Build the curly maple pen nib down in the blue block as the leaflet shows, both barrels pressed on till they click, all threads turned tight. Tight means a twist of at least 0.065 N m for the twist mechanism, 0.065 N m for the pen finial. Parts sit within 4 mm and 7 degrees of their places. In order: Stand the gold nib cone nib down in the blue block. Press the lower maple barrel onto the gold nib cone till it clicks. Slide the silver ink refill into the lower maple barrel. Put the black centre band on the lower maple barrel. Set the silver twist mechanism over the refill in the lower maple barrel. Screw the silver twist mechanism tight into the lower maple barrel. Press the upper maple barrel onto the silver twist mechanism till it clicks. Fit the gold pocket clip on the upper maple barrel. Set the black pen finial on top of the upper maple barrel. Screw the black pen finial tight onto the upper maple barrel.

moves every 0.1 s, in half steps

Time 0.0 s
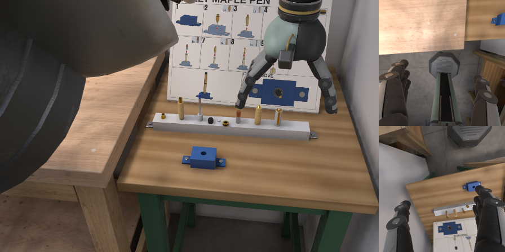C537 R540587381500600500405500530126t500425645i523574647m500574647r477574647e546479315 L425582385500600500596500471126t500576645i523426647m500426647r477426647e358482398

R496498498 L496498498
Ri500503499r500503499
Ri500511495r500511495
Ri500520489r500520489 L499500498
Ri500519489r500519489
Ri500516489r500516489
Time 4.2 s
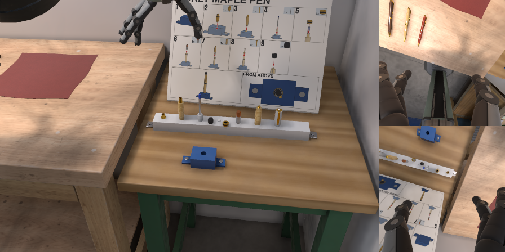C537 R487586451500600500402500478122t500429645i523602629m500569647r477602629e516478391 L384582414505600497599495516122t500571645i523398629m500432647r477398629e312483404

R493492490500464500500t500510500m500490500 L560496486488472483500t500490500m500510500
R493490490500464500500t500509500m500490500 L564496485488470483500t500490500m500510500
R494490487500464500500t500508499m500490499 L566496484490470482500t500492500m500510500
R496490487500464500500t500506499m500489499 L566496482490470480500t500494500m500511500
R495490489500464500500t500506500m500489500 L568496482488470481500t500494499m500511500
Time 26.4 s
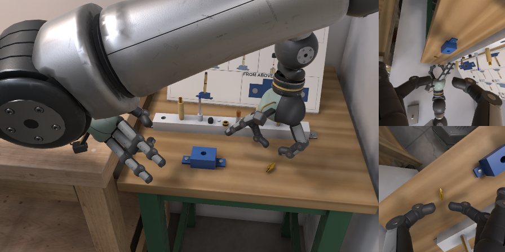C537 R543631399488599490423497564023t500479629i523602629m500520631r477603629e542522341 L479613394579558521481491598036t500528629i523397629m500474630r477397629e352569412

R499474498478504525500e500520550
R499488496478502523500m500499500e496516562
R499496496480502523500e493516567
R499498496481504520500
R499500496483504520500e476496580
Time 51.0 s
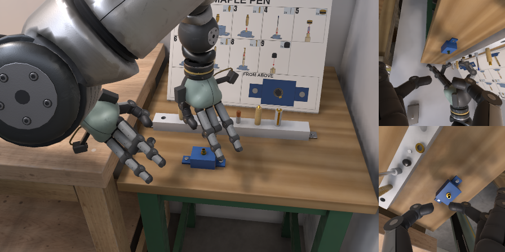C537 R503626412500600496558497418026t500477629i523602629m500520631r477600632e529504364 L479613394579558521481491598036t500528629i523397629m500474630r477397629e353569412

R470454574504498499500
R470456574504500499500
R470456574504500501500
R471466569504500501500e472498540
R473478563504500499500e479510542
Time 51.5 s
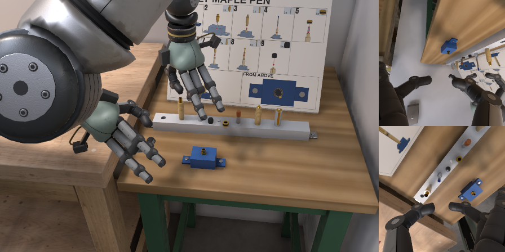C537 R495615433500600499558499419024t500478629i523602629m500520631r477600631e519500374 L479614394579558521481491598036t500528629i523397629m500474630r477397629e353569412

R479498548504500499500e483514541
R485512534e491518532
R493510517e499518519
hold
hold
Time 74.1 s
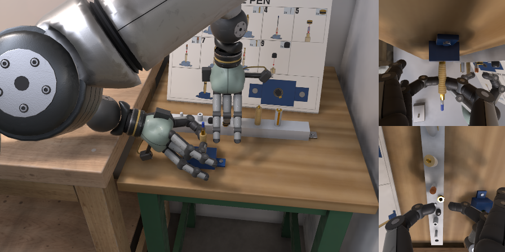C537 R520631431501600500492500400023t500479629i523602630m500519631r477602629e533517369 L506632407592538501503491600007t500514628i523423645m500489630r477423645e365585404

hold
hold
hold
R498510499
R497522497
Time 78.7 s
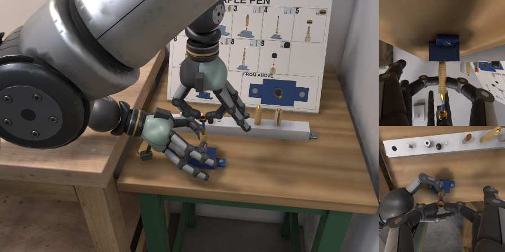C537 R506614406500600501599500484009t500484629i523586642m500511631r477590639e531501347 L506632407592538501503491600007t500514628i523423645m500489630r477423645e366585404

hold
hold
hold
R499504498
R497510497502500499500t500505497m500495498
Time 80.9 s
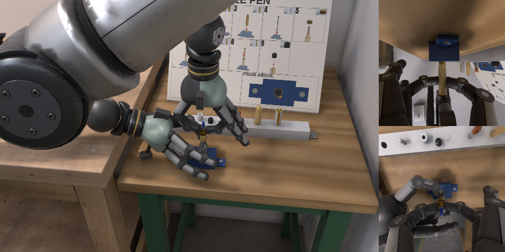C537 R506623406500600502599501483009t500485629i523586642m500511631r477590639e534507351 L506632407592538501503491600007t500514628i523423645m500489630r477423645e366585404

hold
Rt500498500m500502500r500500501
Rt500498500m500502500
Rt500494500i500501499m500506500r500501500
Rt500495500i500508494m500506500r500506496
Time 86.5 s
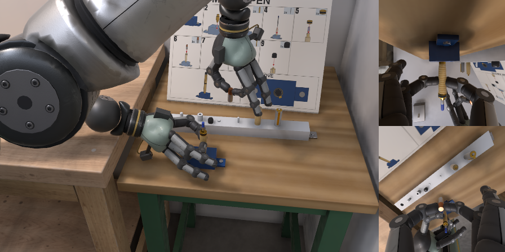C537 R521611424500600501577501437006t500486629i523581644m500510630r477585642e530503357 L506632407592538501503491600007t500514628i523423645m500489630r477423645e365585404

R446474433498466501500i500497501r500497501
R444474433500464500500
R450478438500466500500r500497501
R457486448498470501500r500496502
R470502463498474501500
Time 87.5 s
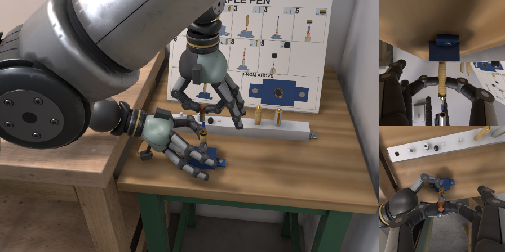C537 R506609405500600501597501475006t500486629i523578645m500510630r477578645e531500344 L506632407592538501503491600007t500514628i523423645m500489630r477423645e366585404

hold
R499502498499500496500
R499506498500500494500
R498510499
R498512499
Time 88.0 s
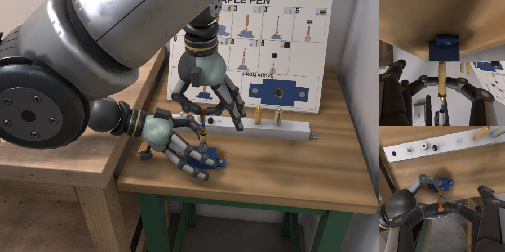C537 R506611405502600501597498475006t500486629i523578645m500510630r477578645e531500346 L506632407592538501503491600007t500514628i523423645m500489630r477423645e366585404

hold
hold
hold
hold
R498516499
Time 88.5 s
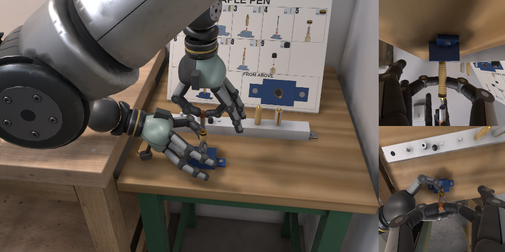C537 R506612405502600501597498475006t500486629i523578645m500510630r477578645e531501347 L506632407592538501503491600007t500514628i523423645m500489630r477423645e365585404

R499530498
R499522498
hold
R497498497502500499500
hold
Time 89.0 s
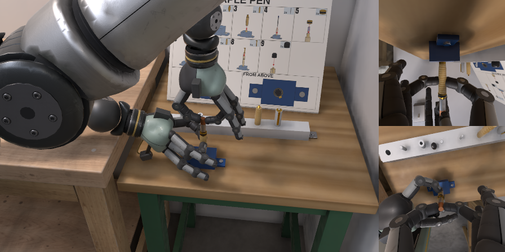C537 R506617405502600501597498475006t500486629i523578645m500509630r477578645e532503349 L506632407592538501503491600007t500514628i523423645m500489630r477423645e366585404

R498498499
R498498499500508500500m500491495
R498498499500544500500t500506497m500490494
R497498497502580501500
R497498497502598501500
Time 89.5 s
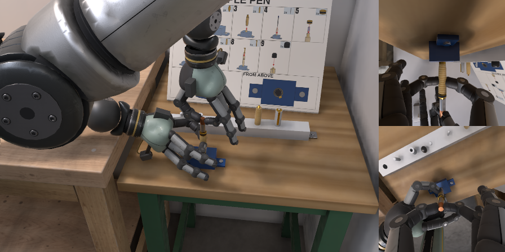C537 R506617405502600502584499446006t500486628i523578645m500509630r477578645e533505348 L506632407592538501503491600007t500514628i523423645m500489630r477423645e366585404

R497498497502602501500
R497498497501600502500
R495498497501594502500
R497498497500560500500
R497498497502522499500
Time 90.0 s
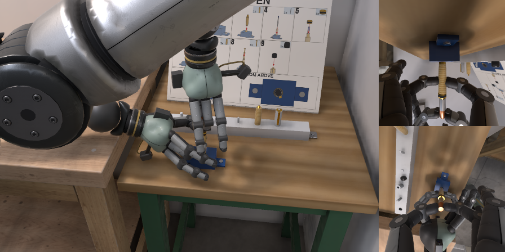C537 R506617405502600501517501401006t500486628i523578645m500509630r477578645e536508348 L506632407592538501503491600007t500514628i523423645m500489630r477423645e365585404

hold
R498498499
Rt500504498m500492496
R498498499500498500500t500501500m500497499
Rt500499500m500501500
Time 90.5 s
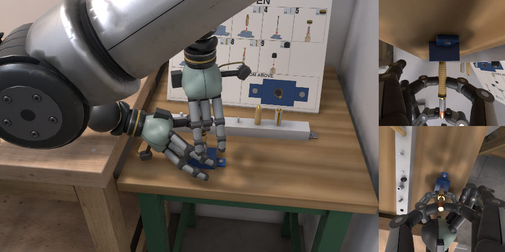C537 R505617405502600502515501401007t500485629i523578645m500510631r477578645e536509347 L506632407592538501503491600007t500514628i523423645m500489630r477423645e365585404

R499498498500496500500
R499498498500486500500t500499500
R499498498499450498500m500501500
R498498499499412498500t500497500m500503500
R498498499498398499500t500496499m500504499
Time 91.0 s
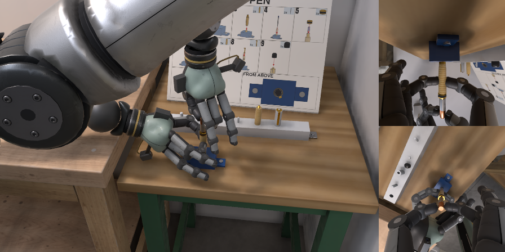C537 R505617405502600502558500419012t500483629i523578645m500513631r477578645e535507348 L506632407592538501503491600007t500514628i523423645m500489630r477423645e365585404

R499498498498394499500i500502499m500503500r500502499e488480508
R498496501499392498500t500499500i500512493m500503500r500513493
R498496501499394498500t500501500i500514492r500514492
R498498501498392499500i500514492m500501500r500514492
R498498501498394499500i500511493r500512491
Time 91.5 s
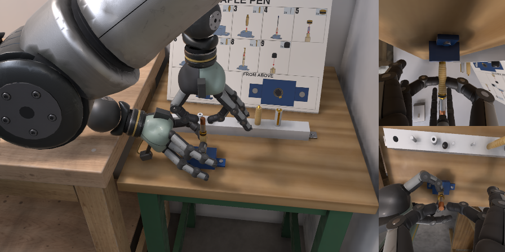C537 R506616406502600501600498507017t500482628i523593637m500516631r477593637e532502349 L506632407592538501503491600007t500514628i523423645m500489630r477423645e366585404

R496498499499394498500t500501501i500509493r500510492
R498498499499400498500i500508494r500507494
R498498499500440500500
R499498498500478500500r500502498
hold
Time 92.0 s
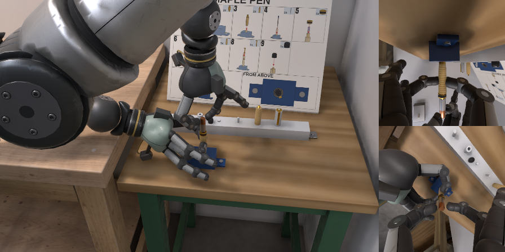C537 R505616406502600502579497561016t500482629i523602629m500516631r477602630e530500350 L506632407592538501503491600007t500514628i523423645m500489630r477423645e366585404

hold
hold
Rt500503500m500497500
Rt500505500m500495500
Rm500495500
Rt500504500m500495500
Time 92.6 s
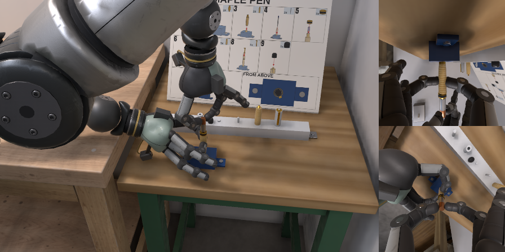C537 R506616406502600502579497561009t500486629i523602629m500512631r477602629e530500350 L506632407592538501503491600007t500514628i523423645m500489630r477423645e366585404

Rt500500499m500499499
Rt500502498i500499501m500495497r500498502
Rt500504497i500496504m500492495r500496504
Rt500505496i500492506m500490494r500494505
R498498499500518500500i500493506m500491495r500494505
R498498499501560502500t500506497i500494505r500494505
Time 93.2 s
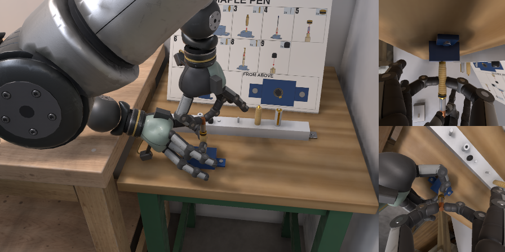C537 R506617406502600501586497551006t500486628i523595635m500510630r477596634e530500350 L506632407592538501503491600007t500514628i523423645m500489630r477423645e366585404

R499498498502594501500i500493505r500493505
R499496496502606501500i500495504r500493505e508512498
R497496497502608501500i500496502r500494504
R498498499502610501500i500497502m500491495r500494504
R499498498501608502500i500496502
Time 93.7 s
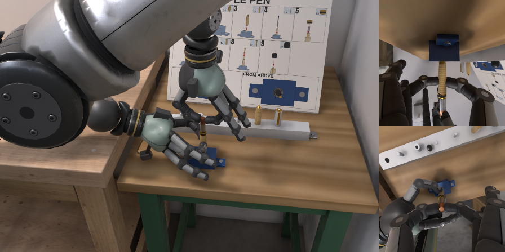C537 R506617406502600502589499455006t500487628i523588640m500510630r477587641e533504349 L506632407592538501503491600007t500514628i523423645m500489630r477423645e366585404

R499498496501610502500i500495503
R497498497502610501500
R498498499502608499500
R497498497500592500500e504508501
R498498499500550500500
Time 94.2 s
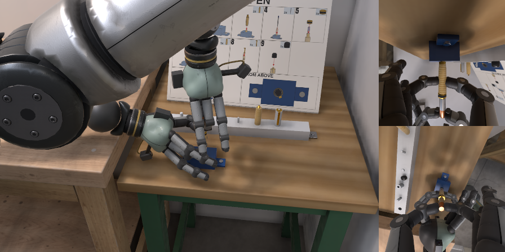C537 R506617405502600501517501401006t500487629i523584643m500510630r477585642e535508348 L506632407592538501503491600007t500514628i523423645m500489630r477423645e366585404

hold
R499498498502502499500
hold
hold
R498498499500498500500t500505497i500499500m500492496
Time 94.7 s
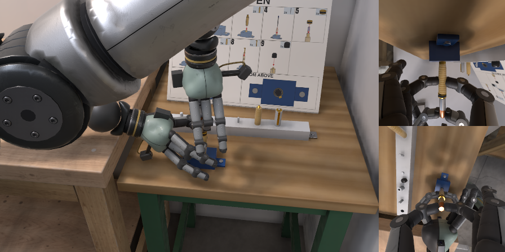C537 R506617405502600502515501401006t500487629i523583643m500510630r477585642e535508348 L506632407592538501503491600007t500514628i523423645m500489630r477423645e366585404

R498498499500496500500t500502499m500496498
R498498499500494500500t500499500i500501500m500499500
R498498499500486500500i500501500m500501500
R498498499500452500500t500499500
R499498498499414498500t500499500m500501500
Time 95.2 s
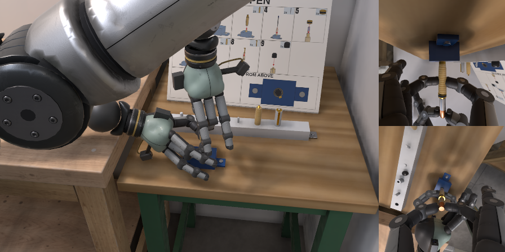C537 R506617405502600502541501409009t500485629i523583643m500512630r477585642e535508348 L506632407592538501503491600007t500514628i523423645m500489630r477423645e366585404

R499498498498396499500t500498500m500502500
R498498499498394499500t500497500m500503500
R498498499499392498500t500497500
R498498499499392498500t500499500i500507496r500506496
R498496499498392499500i500510494m500501500r500509494e488482508
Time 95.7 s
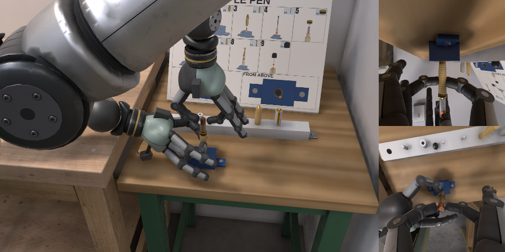C537 R506617406502600501599498488015t500482629i523587641m500515630r477588641e533504349 L506632407592538501503491600007t500514628i523423645m500489630r477423645e366585404

R498496499498394499500m500501500r500513491
R498498499499394498500i500511492
R498500499499402498500i500509493r500508494
R499498498500440500500r500505495
Ri500506494
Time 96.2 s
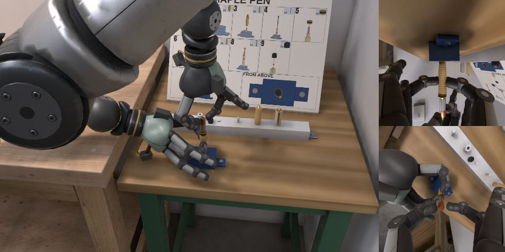C537 R506616406502600502579497561016t500483629i523599632m500516630r477599632e530500350 L506632407592538501503491600007t500514628i523423645m500489630r477423645e366585404

R498498499500498500500r500504497
Ri500504497r500502498
Ri500502498r500504496
R499498496t500502500i500503497m500498500r500502498
Rt500505500m500495500
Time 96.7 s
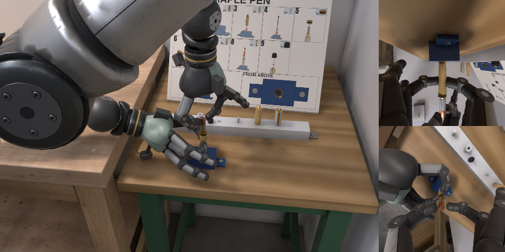C537 R506617406502600502579497561014t500483629i523601630m500515630r477602629e530500350 L506632407592538501503491600007t500514628i523423645m500489630r477423645e366585404

hold
Rt500504500m500495500
Rt500499500m500499500
Rt500501498i500499501m500496497r500498502
Rt500503497i500494505m500492495r500494505
Rt500505496m500491494
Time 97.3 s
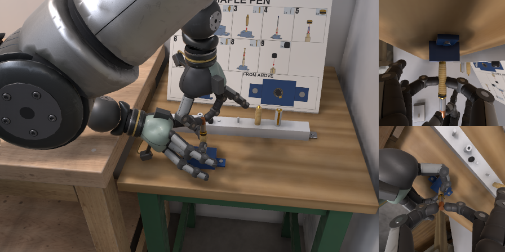C537 R506617405502600502579497561007t500486628i523601631m500511630r477601631e530500350 L506632407592538501503491600007t500514628i523423645m500489630r477423645e366585404

R498498499500506500500t500505497i500494505m500492495r500494505
R498496499500538500500t500506498i500494505m500491496r500494505
R498496499500572500500i500493505r500493505
R499498498502586501500i500493505r500493505e506508500
R499498496502590501500t500506497i500493504r500493504
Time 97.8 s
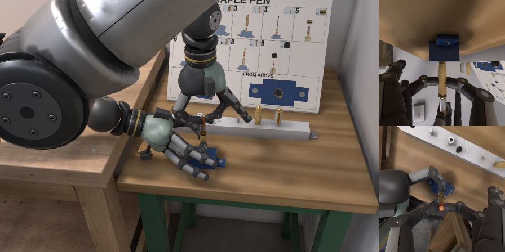C537 R506617406502600501598498520006t500487628i523591638m500510630r477591639e531502349 L506632407592538501503491600007t500514628i523423645m500489630r477423645e366585404

R499498496502592501500i500493504r500494504
R498498499502592501500i500494503r500495503
R498498499500592500500i500494503r500495502
R497498497500590500500i500494503r500498501
R497498497502590501500i500495502r500497501
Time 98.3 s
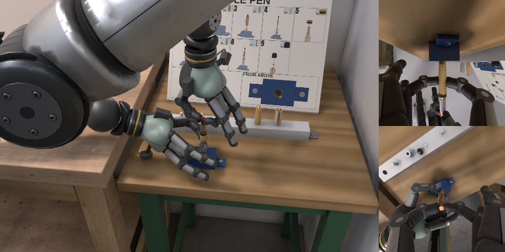C537 R506617405502600501579499438006t500487628i523581644m500510630r477583643e534505349 L506632407592538501503491600007t500514628i523423645m500489630r477423645e366585404

R499498496502590501500r500496502
R499498498502590501500
R498498499501584502500
R498498499500552500500
R498498499500518500500
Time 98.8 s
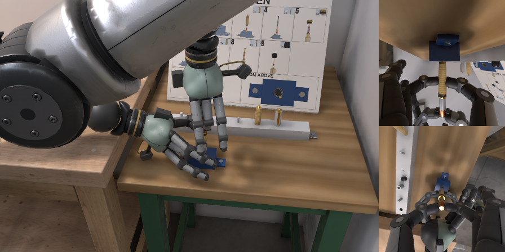C537 R506617405502600501516501401006t500487628i523578645m500510630r477579645e536509348 L506632407592538501503491600007t500514628i523423645m500489630r477423645e366585404

hold
hold
Rt500504497m500493496r500499500
R498498499500498500500t500501499m500497499
R498498499500494500500t500499500m500501500r500501500
R498498499499486498500r500501500
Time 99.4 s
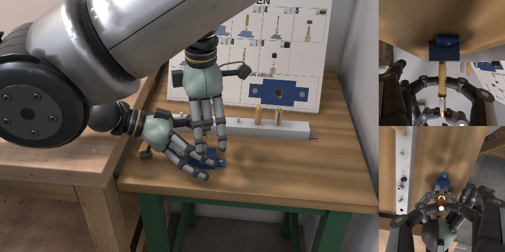C537 R506617405502600501517501401008t500486629i523578645m500511631r477578645e536509348 L506632407592538501503491600007t500514628i523423645m500489630r477423645e366585404

R499498498499452498500t500499500m500501500e492488502
R499498498499414498500t500499500m500501500
R498498499499396498500t500497500m500503500
R497498497498394499500t500496500
R499498498498394499500t500497500
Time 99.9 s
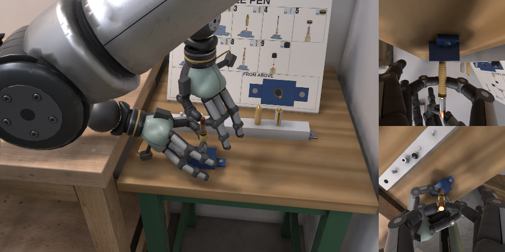C537 R506617405503600501580499440014t500483629i523578645m500514631r477579645e534505349 L506632407592538501503491600007t500514628i523423645m500489630r477423645e366585404

R499498498500394500500t500499500i500511494m500502500r500510494
R498498499500394500500i500517491m500501500r500514492
R498498499499392498500r500514492e486482510
R498498499497392497500i500512491r500513491
R498498499498400499500i500508493r500509493
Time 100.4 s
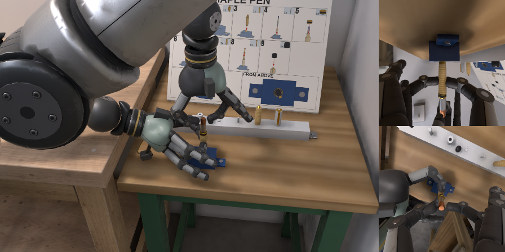C537 R506617405503600501593497537016t500482629i523595635m500516631r477595635e531501350 L506632407592538501503491600007t500514628i523423645m500489630r477423645e365585404

R498498499500440500500i500507494
R499498498500480500500r500504496
R499498498500496500500
Ri500501499r500503497
hold
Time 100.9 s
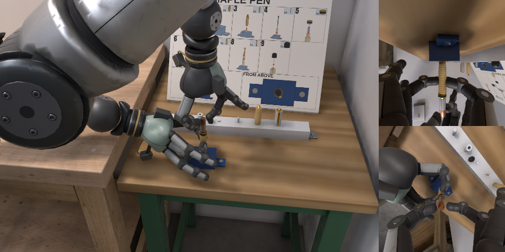C537 R506617405502600501579497561016t500482629i523602629m500516631r477599632e530500350 L506632407592538501503491600007t500514628i523423645m500489630r477423645e366585404

Rt500502500m500498500r500503497
Rt500505500m500495500r500503497
Rm500495500
Rt500504500m500495500
Rt500499500m500499499
Rt500501499i500498502m500496497r500503498
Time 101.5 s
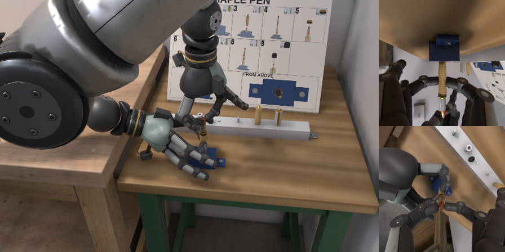C537 R506617405502600501579497561009t500485629i523602629m500512631r477599632e530500350 L506632407592538501503491600007t500514628i523423645m500489630r477423645e366585404

R498498499t500503497i500495504m500492495r500499500
Rt500505497i500494505m500491495r500495504
R498498499500506500500t500505497i500494505r500494505
R498496499500538500500t500506497i500494505m500491495r500494505
R497496497502574499500i500493505m500491496r500493505
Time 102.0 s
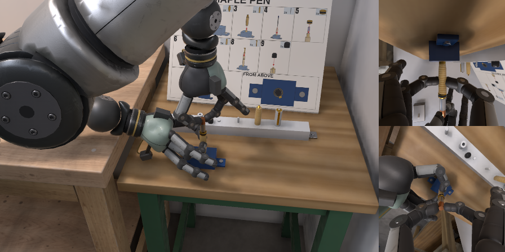C537 R506617406502600501590497544006t500486628i523594636m500510630r477593637e530500350 L506632407592538501503491600007t500514628i523423645m500489630r477423645e365585404

R499498496502588501500i500493504
R499498498502590501500i500493504
R499498498502590501500i500493504r500496502
R498498499502590501500i500493504r500496502
R498498499500592500500i500493504r500496503e505508503
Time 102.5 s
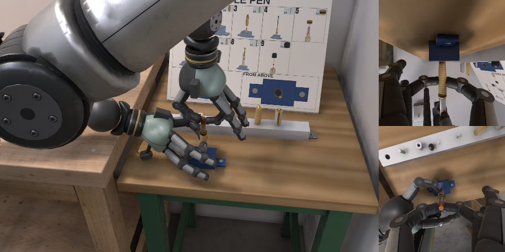C537 R506617405502600502592499460006t500486628i523583642m500510630r477586641e533505348 L506632407592538501503491600007t500514628i523423645m500489630r477423645e366585404

R498498499500592500500i500493503m500491495r500495503
R498498499502590501500r500497501
R498498499502592501500r500501499
R499498496501590502500r500499500
R497498497501584502500r500497501
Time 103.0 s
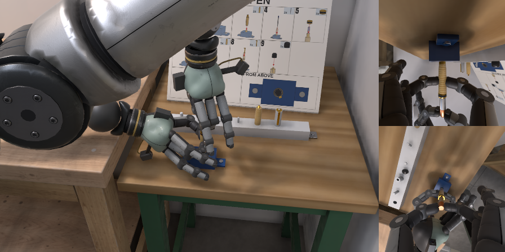C537 R506617405502600501530501405006t500486628i523577645m500510630r477583643e535508348 L506632407592538501503491600007t500514628i523423645m500489630r477423645e366585404

R498498499502552499500
Rr500496501
R498498499500502500500
hold
Rt500504498m500493496
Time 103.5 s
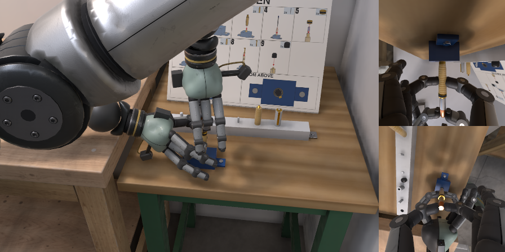C537 R506617405502600501515501401006t500486628i523577645m500510630r477578645e536509348 L506632407592538501503491600007t500514629i523423645m500489630r477423645e366585404

Rt500502499m500497499
R499498498500498500500t500499500m500501500r500501500
R499498498500494500500
R498498499500486500500t500499500
R498498499499450498500t500499500m500501500
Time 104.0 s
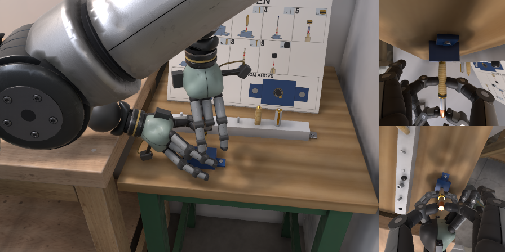C537 R506617405502600501525501403009t500485629i523577645m500512631r477579644e536509348 L506632407592538501503491600007t500514628i523423645m500489630r477423645e366585404

R499498498499414498500t500497500i500502499m500503500r500501499e491482505
R499498498499396498500t500496500m500504500
R497498497498392499500t500497500i500503499r500503499
R497498497498392499500t500499500i500513493r500510495
R500496500499396498500t500501500i500516491r500513493
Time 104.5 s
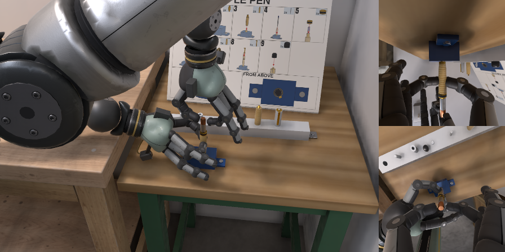C537 R506617405502600501594498467017t500482628i523586641m500516631r477585641e533504349 L506632407592538501503491600007t500514628i523423645m500489630r477423645e366585404

R498498501499394498500i500516490r500513491
R498498499498392499500i500512491r500512492
R498498499498392499500i500508494r500509493
R498498499498400499500i500505496r500507495
R499498496500438500500
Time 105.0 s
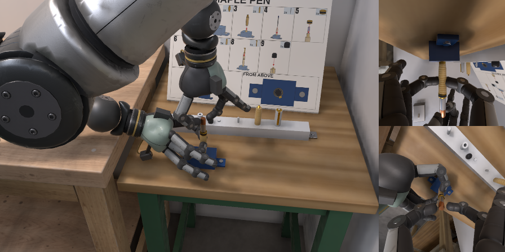C537 R506617406503600501581497558016t500483628i523602630m500516631r477600632e530501350 L506632407592538501503491600007t500514628i523423645m500489630r477423645e366585404

R498498499500480500500r500504496
Ri500502498r500503497
Rr500503497
Rr500502498
Ri500502498m500499500
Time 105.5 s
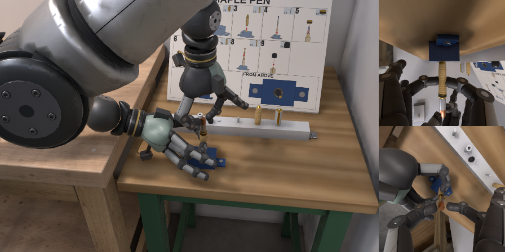C537 R506617406502600501579497561016t500483628i523601631m500516631r477600632e530500350 L506632407592538501503491600007t500514628i523423645m500489630r477423645e366585404

Rt500503501m500496500
Rt500505501m500495500r500503497
Rt500505500m500495500
Rt500504500m500495500
Rt500500499i500502498m500497499
Rt500502498i500500499m500494496r500501499
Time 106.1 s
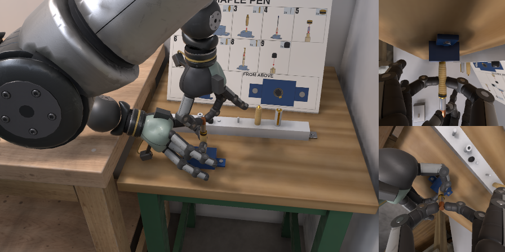C537 R506617406502600501579497561008t500486630i523600631m500511632r477599632e530500350 L506632407592538501503491600007t500514628i523423645m500489630r477423645e366585404

Rt500505496i500497503m500491493r500498502
Ri500494505m500491494r500495504
R499498498502524499500t500506496i500494505m500490495r500494504
R499496496502562501500t500506497i500494504r500494504e503506497
R497496497502584501500i500495503r500494504
